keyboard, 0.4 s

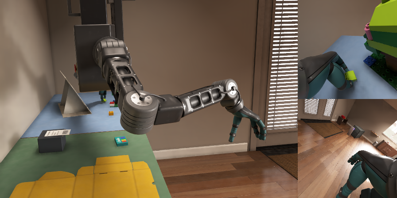R 354 408 1027, 0 100 0, 97 0 25, 96, tips 15 -12 123, 21 106 124, 4 106 125, -13 107 122. L -375 522 2221, 0 100 2, -22 2 -98, 16, tips 15 -24 124, 15 -65 125, 7 -44 69, -10 -40 61. Base. Camera 1334, -1 23 97, 100 3 0

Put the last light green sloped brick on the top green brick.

L> r52 s1 k1 x15 middle 0 0 -4 ring 0 -1 -3
